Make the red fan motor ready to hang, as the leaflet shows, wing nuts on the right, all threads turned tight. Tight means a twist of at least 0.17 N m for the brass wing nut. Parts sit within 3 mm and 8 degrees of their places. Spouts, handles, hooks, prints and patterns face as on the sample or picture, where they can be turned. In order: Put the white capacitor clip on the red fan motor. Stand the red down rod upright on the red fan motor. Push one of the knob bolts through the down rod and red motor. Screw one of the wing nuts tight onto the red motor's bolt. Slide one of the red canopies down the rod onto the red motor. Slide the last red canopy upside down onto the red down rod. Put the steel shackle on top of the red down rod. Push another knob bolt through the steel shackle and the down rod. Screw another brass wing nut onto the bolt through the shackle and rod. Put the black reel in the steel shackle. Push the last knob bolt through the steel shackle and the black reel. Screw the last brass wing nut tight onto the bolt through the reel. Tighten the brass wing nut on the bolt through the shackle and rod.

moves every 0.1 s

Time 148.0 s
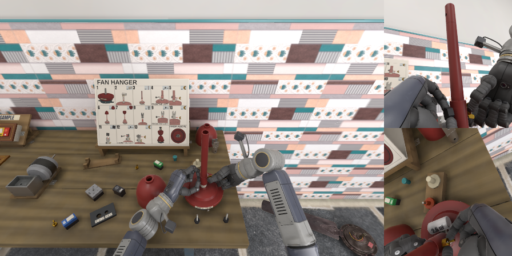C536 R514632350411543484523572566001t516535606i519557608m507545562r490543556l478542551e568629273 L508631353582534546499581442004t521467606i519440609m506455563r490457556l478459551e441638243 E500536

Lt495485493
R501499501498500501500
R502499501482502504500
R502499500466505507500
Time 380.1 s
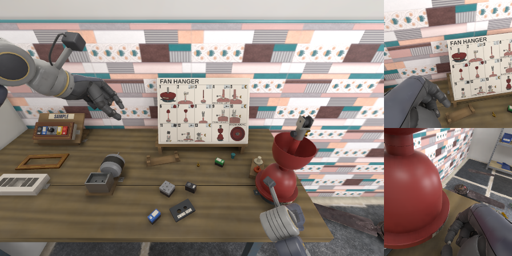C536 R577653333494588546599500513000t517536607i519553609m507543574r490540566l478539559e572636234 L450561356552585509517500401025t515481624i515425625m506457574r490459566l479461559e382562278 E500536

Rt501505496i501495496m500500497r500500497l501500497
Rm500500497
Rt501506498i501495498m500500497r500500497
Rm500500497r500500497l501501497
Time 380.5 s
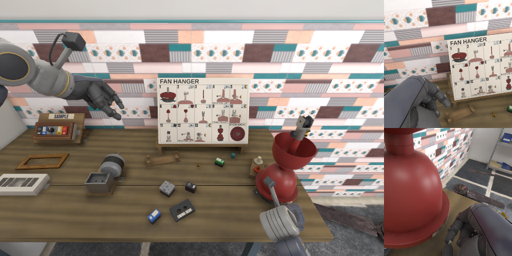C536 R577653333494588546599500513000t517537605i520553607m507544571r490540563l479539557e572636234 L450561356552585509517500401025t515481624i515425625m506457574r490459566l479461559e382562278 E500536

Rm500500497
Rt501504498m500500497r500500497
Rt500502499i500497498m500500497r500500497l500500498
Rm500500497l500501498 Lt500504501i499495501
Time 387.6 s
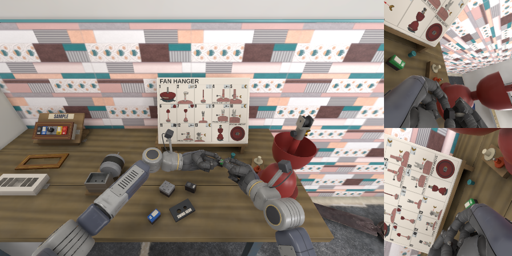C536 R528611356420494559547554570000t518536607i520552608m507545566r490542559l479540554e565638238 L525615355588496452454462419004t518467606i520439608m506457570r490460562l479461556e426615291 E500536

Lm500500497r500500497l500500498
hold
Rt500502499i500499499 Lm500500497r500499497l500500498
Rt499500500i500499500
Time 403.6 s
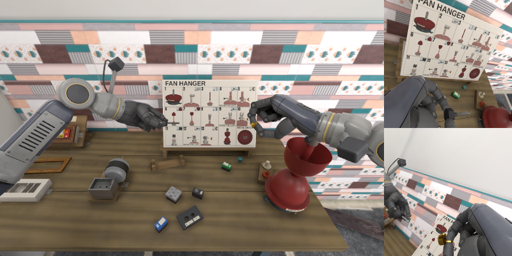C536 R536560337439569539466433566000t517540605i519551607m507545563r490543556l478542551e616592258 L482574355585548477498461408005t518467607i519440608m506455562r490457556l478458551e389578290 E500536

B498435500
B498433500
B497433500
B497434500
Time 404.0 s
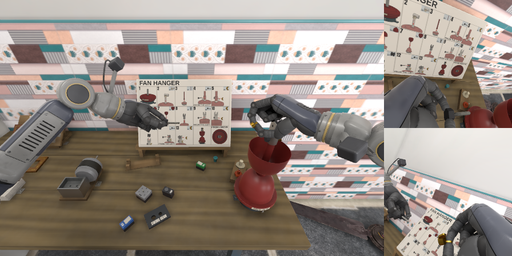C536 R536560337439569538466433566000t517540605i519551607m507545563r490543556l478542551e615592258 L482574355585548477498461408005t518467607i519440608m506455562r490457556l478458551e388578290 E500536

B498437500
B498440500
B498445500
B498450500
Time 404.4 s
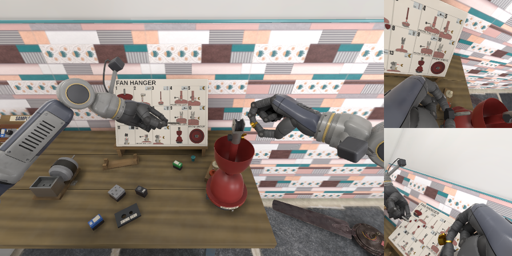C536 R536560337439569538466433566000t517540605i519551607m507545563r490543556l478542551e616592258 L482574356584548477498461408005t518467607i519440608m506455562r490457556l478458551e389578290 E500536

B498456500
B498462500
B499470500
Rt504513494i503487491 B499478500
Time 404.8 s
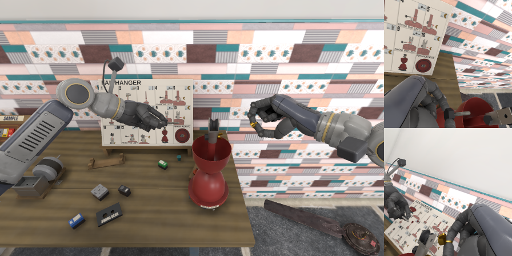C536 R535560337439569539466433566000t517540605i519551607m507545563r490543556l478542551e617592258 L482574356584549477498461408005t518467607i519440608m506455562r490457556l478458551e390578290 E500536

B499486500
hold
hold
hold
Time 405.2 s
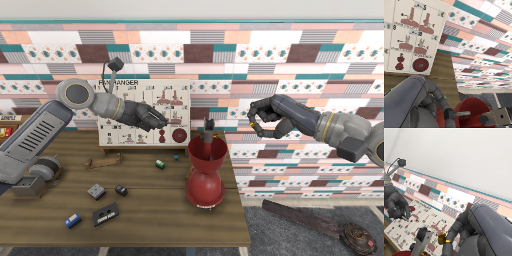C536 R535560337439569538465433566000t518540605i519551607m507545563r490543556l478542551e619592258 L482574356585548477498461408005t518467607i519440608m506455562r490457556l478458551e392578290 E500536

hold
hold
hold
hold
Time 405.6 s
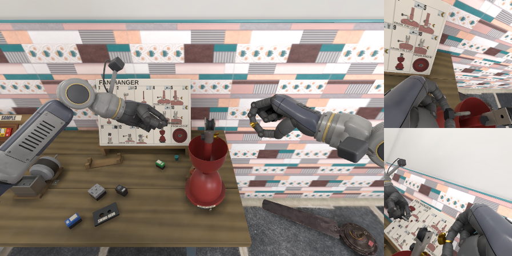C536 R536560337439569539466433566000t518540605i519551607m507545563r490543556l478542551e619592258 L482574355585548477498461408005t518467607i519440608m506455562r490457556l478458551e392578290 E500536

hold
hold
R498504504499502505500 L510497496
R496509511497504512500 L521496493
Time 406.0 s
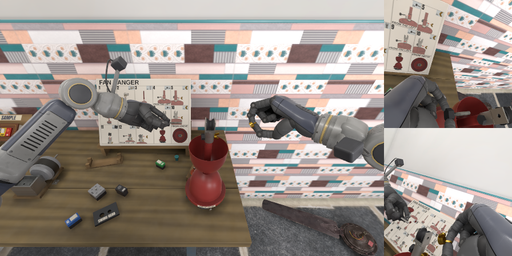C536 R535561339436566539471432567000t518540605i519551607m507545563r490543556l478542551e619594258 L485573355585548477498461408005t518467607i519440608m506455562r490457556l478458551e393577291 E500536

R495515517496507519500 L531496491
R493519522495509524500 L535497491
R491520523494509526500 L528498494e511492512
R490520523494509525500 L516499497e505494506
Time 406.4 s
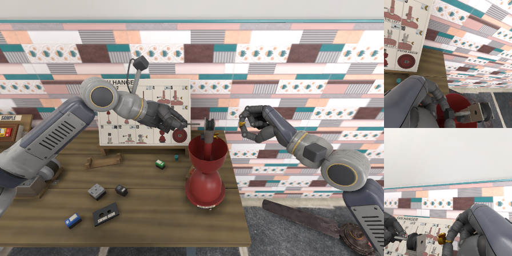C536 R531569349421543543505434575000t518540605i519551607m507545563r490543556l478542551e608610256 L498573352584548477498461408005t518467607i519440608m506455562r490457556l478458551e397574296 E500536

R488518520495508522500 L506499498t502484491
R485514516496507517500
R485508509497504510500
R488503502499502504500
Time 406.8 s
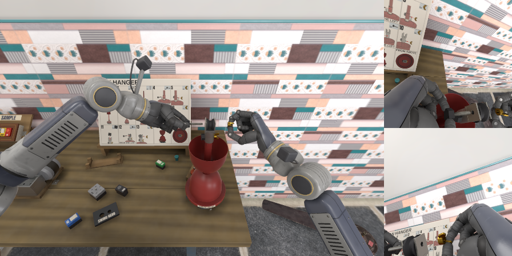C536 R525574355417528548525441577000t518540605i519551607m507545563r490543556l478542551e593624257 L499573352585548477498461408005t518467607i519440608m506455562r490457556l478458551e398574296 E500536

R494500499
R498499499
hold
hold
L502500499500500501500
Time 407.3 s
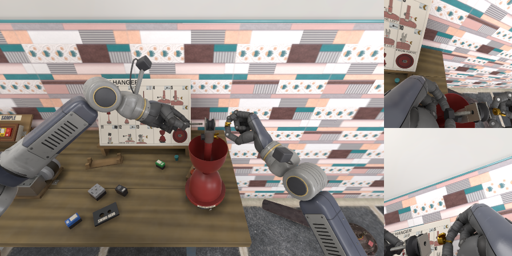C536 R524574355417527548525441577000t518540605i519551607m507545563r490543556l478542551e591625258 L499573352585548477498461408005t518467607i519440608m506455562r490457556l478458551e398574296 E500536

L504500499500501501500
L504500499
L503500499
L502499500501500501500
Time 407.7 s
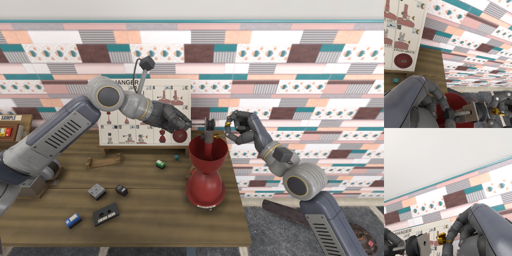C536 R524574355417527548525441577000t518540605i519551607m507545563r490543556l478542551e591625258 L500573352584549476497461408005t518467607i519440608m506455562r490457556l478458551e399573297 E500536

hold
L501499499501500500500
L501499498
L500499498501500500500
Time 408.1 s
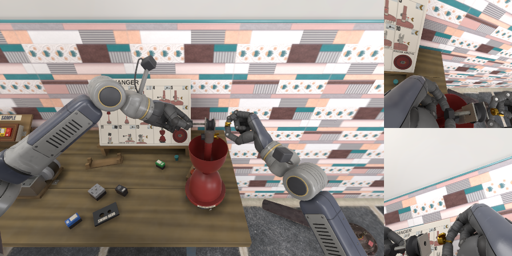C536 R524574355417527548525441577000t518540605i519551607m507545563r490543556l478542551e591625258 L501573352584550477497462408005t518467607i519440608m506455562r490457556l478458551e399573298 E500536

L500500498
hold
L501501499501500500500
L501500500
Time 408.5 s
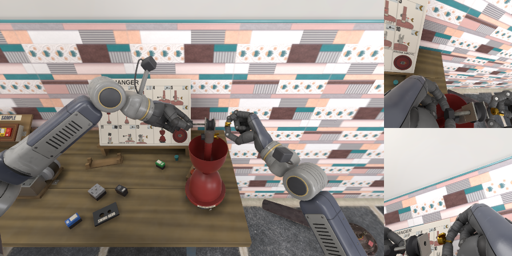C536 R524574355417527548525441577000t518540605i519551607m507545563r490543556l478542551e591625258 L501573352584550478497463407005t518467607i519440608m506455562r490457556l478458551e399573297 E500536

L501498499501500500500
L502498499503500500500
L504499498504500500500
hold
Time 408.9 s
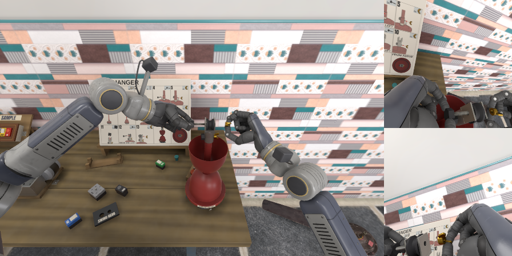C536 R524574355417527548525441577000t518540605i519551607m507545563r490543556l478542551e591625258 L502573352584551480497466406005t518467607i519440608m506455562r490457556l478458551e399573298 E500536

hold
hold
L503499499506500499500
L506499499513500499500
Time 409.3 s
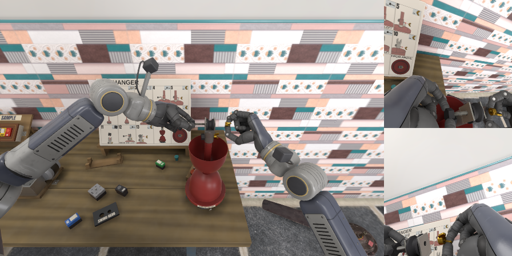C536 R524574355417527548525441577000t518540605i519551607m507545563r490543556l478542551e591625258 L503573352584551480497468405005t518467607i519440608m506455562r490457556l478458551e399574297 E500536

L507499499516500500500
L507500499515500500500e496504496
L507500499505500500500e502498502
L507499499493500500500e508493508
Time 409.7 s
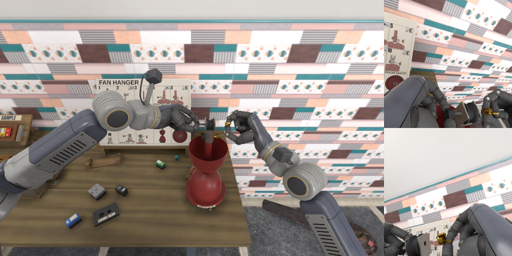C536 R524574355417527548525441577000t518540605i519551607m507545563r490543556l478542551e591625258 L506573352584554491497488401005t518467607i519440608m506455562r490457556l478458551e399576297 E500536

L508499499483499500500
L507499499477499500500
L507500499466499500500
L507500498459499500500e528484520
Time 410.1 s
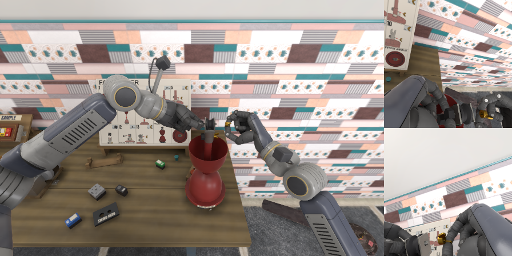C536 R524574356417527548525441577000t518540605i519551607m507545563r490543556l478542551e591625258 L509573352584547473499452412005t518467607i519440608m506455562r490457556l478458551e406571303 E500536

L504499497472500500500e519487513
L501499498e508496505
hold
hold
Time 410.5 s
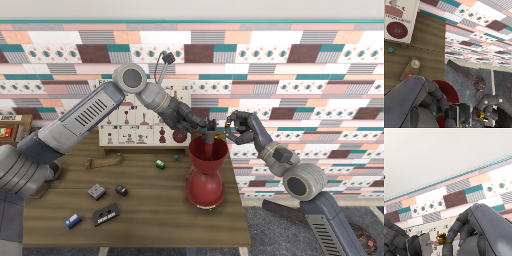C536 R524574355417527548525441577000t518540605i519551607m507545563r490543556l478542551e591625258 L510573351584539462499432427005t518467607i519440608m506455562r490457556l478458551e410568306 E500536

hold
hold
hold
L499500499500500500500
hold
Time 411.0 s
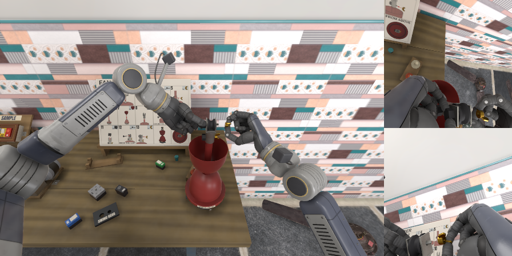C536 R524574355417527548525441577000t518540605i519551607m507545563r490543556l478542551e591625258 L510573351584539462499432427005t518467607i519440608m506455562r490457556l478458551e410568306 E500536

hold
L500500499
hold
hold
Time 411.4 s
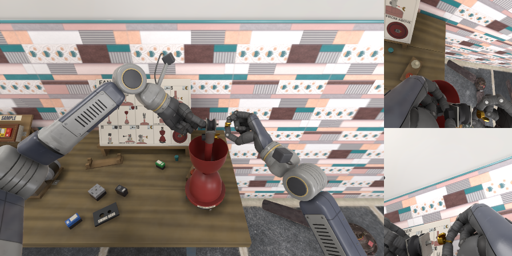C536 R524574355417527548525441577000t518540605i519551607m507545563r490543556l478542551e591625258 L510573351584539462499432427005t518467607i519440608m506455562r490457556l478458551e410568306 E500536

Rt502513493
hold
hold
hold
hold
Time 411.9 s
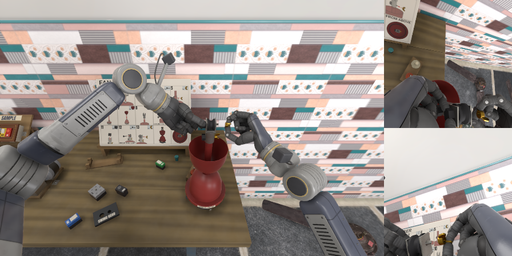C536 R524574355417527548525441577000t518540605i519551607m507545563r490543556l478542551e591625258 L510573351584539462499432427005t518467607i519440608m506455562r490457556l478458551e410568306 E500536

R496500500500498500500
R492500501500496500500
R490501502500495500500
R491501501500495500500
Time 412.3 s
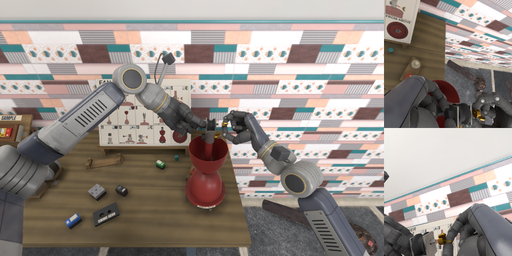C536 R522574356415527545522441578000t518540605i519551607m507545563r490543556l478542551e593623260 L510573351584539462499432427005t518467607i519440608m506455562r490457556l478458551e410568306 E500536

R494500500
R496500500500499501500
R497499500
R498499500500500500500
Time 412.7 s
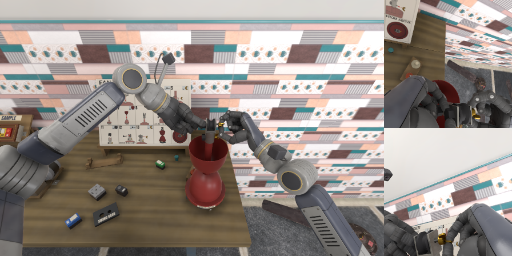C536 R519575357413527542520441579000t518540605i519551607m507545563r490543556l478542551e594622261 L510573351584539462499432427005t518467607i519440608m506455562r490457556l478458551e410568306 E500536

R499498499
R499498498
R499499497
R499501497
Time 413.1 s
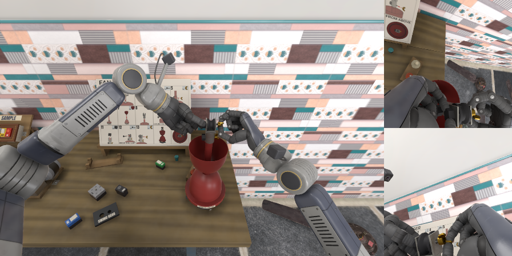C536 R519574356413527542520441579000t518540605i519551607m507545563r490543556l478542551e593622262 L510573351584539462499432427005t518467607i519440608m506455562r490457556l478458551e410568306 E500536

R499501498
R499501500
R499500501
R500498500
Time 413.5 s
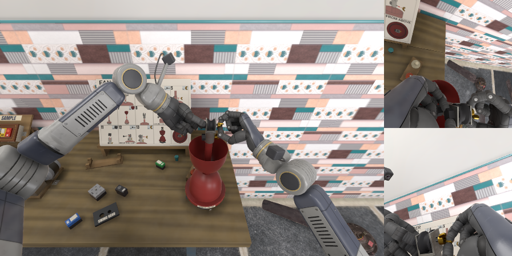C536 R518575357413527542519441579000t518540605i519551607m507545563r490543556l478542551e593623262 L510573351584539462499432427005t518468607i519440608m506455562r490457556l478458551e410568306 E500536

R500498499
hold
R499500498
hold
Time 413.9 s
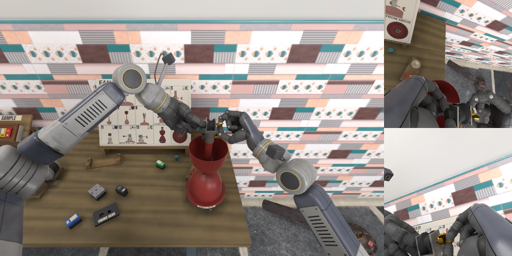C536 R518575357413527542520441579000t518540605i519551607m507545563r490543556l478542551e593623262 L510573351584539462499432427005t518468607i519440608m506455562r490457556l478458551e410568306 E500536

hold
R500499499
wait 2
R499500499500500499500
R497500499 L500500499
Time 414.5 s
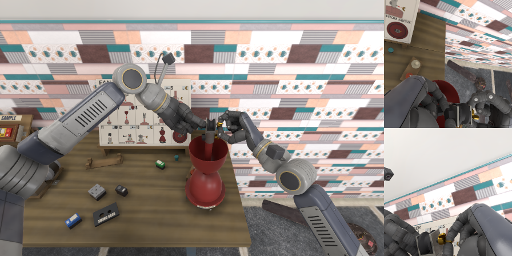C536 R518575357413527542519441579000t518540605i519551607m507545563r490543556l478542551e593623262 L510573351584539462499432427005t518468607i519440608m506455562r490457556l478458551e410568306 E500536

R497499499499500500500 L500500499501499500500
R498500498492500500500e500498508 L500500499508499500500
R498501497483500500500 L500500499518500500500
R498501495470499500500 L500500499531500501500e482508488
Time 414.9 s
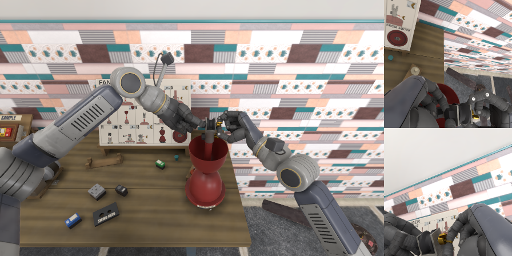C536 R518575356413531539519448583000t518540605i519551607m507545563r490543556l478542551e593621265 L510573351584542467499439421006t518468607i519440608m506455562r490457556l478458551e408569304 E500536

R498501494460499500500 L500500500542500501500
R499500494461500499500e518457540 L501500499541500500500
R500499495467500499500e514458533 L501500499535500500500
R500499495470500499500e508462528 L501500499532500500500
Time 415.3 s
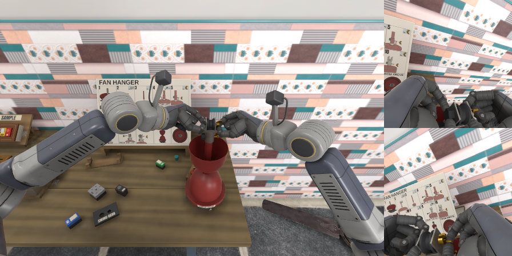C536 R518576353413547514519505598000t518540605i519551607m507545563r490543556l478542551e599605281 L510573353584554498499496400005t518468607i519440608m506455562r490457556l478458551e400575298 E500536

R500499495470499500500e503465526 L501500499531500500500
R501499495470499500500 L501500498532500500500
R501498495470500499500 L501500498532500500500
R501497496470500499500 L500500499532500500500
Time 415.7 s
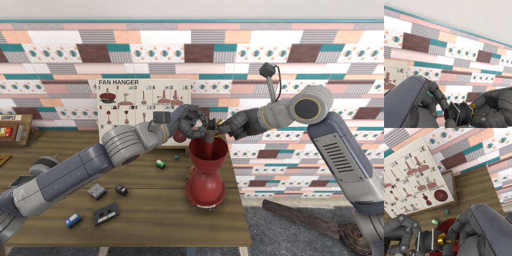C536 R518576351413548491518548586000t518540605i519551607m507545563r490543556l478542551e599591291 L510573354584549523499543410005t519468607i519440608m506455562r490457556l478458551e399590292 E500536

R502497496472499500500 L500500499530500500500
R502498497483499500500 L500500499519500500500
R501499498494500500500 L500500499507500500500
hold
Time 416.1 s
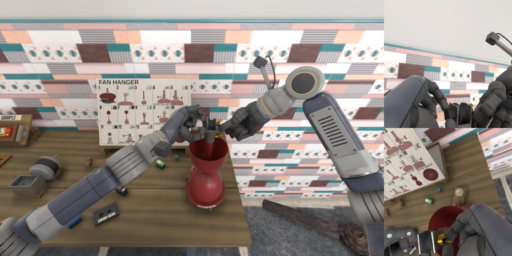C536 R518575349413544478517570569000t518540606i519551607m507545563r490543556l478542551e597585296 L510572354584541535499567425005t519468607i519440608m506455562r490457556l478458551e403603286 E500536

hold
R502500500
R503500500
hold
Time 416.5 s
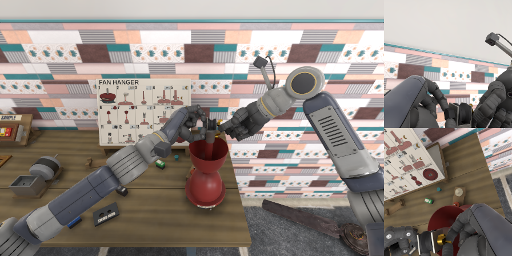C536 R518575349413544478517570569000t518539606i519551607m507545563r490543556l478542551e597585296 L511572354584541535499567426005t519468607i519440608m506455562r490457556l478458551e403603286 E500536

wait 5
Rt502511493i503489492
Rt501505498i501495497 Lt500484491i503516490
Rt500499500i500501500
Rt500498500i500502500
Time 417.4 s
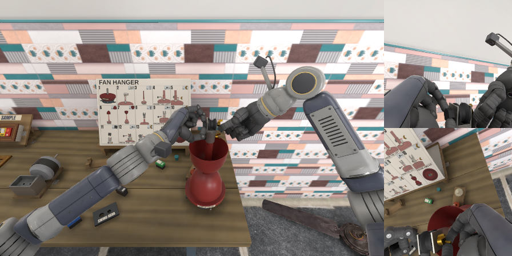C536 R519575349413544478517570569000t518538606i519552608m507545563r490543556l478542551e597585296 L511572354584541535499567426005t519468607i518440608m506455562r490457556l478458551e403603286 E500536

Rt500497500i500503500 Lt499485492
Rt500496500i500503499
Rt500493500i499509500m500499504r500498504l501498502
Rt500495500m500498507r500499503l500499503
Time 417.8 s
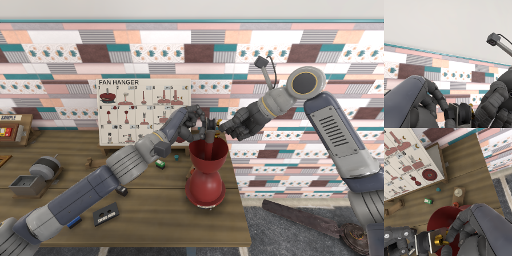C536 R519575349413544478518570569000t518535606i519555607m507545563r490543556l478542551e597585296 L510572354584541536499567426005t518468607i518440608m506455562r490457556l478458551e403603286 E500536

Rt500498500m500498508r500498507l501498506
Rm500500506r500500504l500500504
Rm500501505r500500504l500499502
R504500499r500500502l500500502
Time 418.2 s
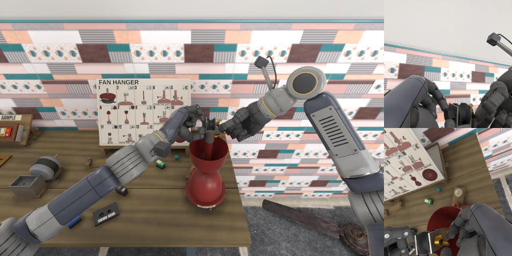C536 R519575349413544478518570569006t518532606i518562608m507543571r490541562l478540557e597585296 L510572354584541536499567426005t518468607i518440608m506455562r490457556l478458551e403603286 E500536

R508499499501499500500r500500502e506497496 L500500499499500500500
R509495502516494502500 L500500499485500500500
R507491505534486506500r500500501l501500501 L501500499467500499500e486445523
R506492504543486505500r500499501 L501501499458500500500
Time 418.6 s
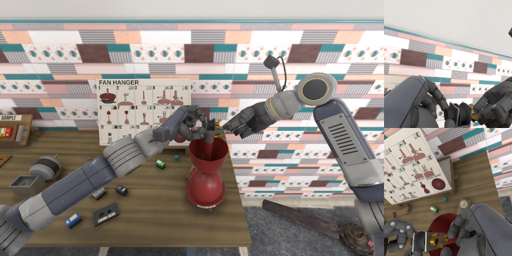C536 R522573351413546480507550586006t518532606i518562608m507544574r490542564l478540558e600590291 L510573354584548525499547411005t518468607i518440608m506455562r490457556l478458551e399592291 E500536

R505496502545493502500l501500501 L500501500456500500500e503452522
R503499500547498501500r500499501 L500501499455500500500
R501500499550498501500e484554462 L501501497453501500500
R499500499549498500500l500499501 L501501497454501500500
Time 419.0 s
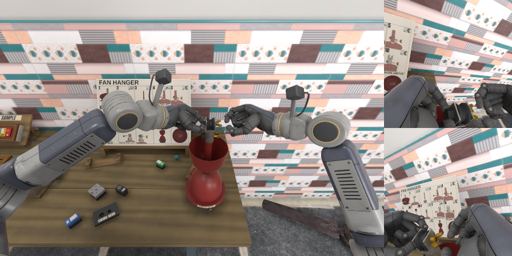C536 R524572353413549509499481598006t518532606i518562608m507544574r490540566l479540559e597611277 L510573353584553489500479402005t518468607i518440608m506455562r490457556l478458551e402574300 E500536

R497500499542499500500e476539467 L501500497460500499500
R495500499537499501500 L500500498465500500500
R496500499530499500500e480521482 L500500498472501500500
R498500500516500500500e491509492 L500500498485501500500
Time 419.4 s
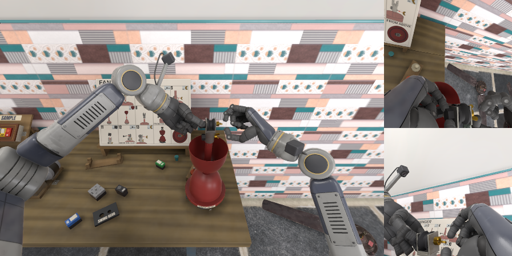C536 R523572353413538531498434575006t518532606i518562608m507544574r490540566l479539560e586626265 L510573351584541464499435424005t517468607i518440608m506455562r490457556l478458551e411569306 E500536

hold
hold
hold
R491499499t500502500i500499500 L500500499
